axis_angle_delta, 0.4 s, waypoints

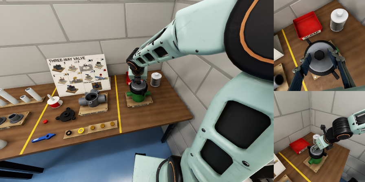R 505 201 188, 53 3 -85, 6 -100 0, 58. Camera 0 146 613, 69 9 -71, 13 -99 0

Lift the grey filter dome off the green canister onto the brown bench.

position: 0.0 0.0 0.0; rotation: -0.73 0.59 0.35 0.2; gripper: 1.8
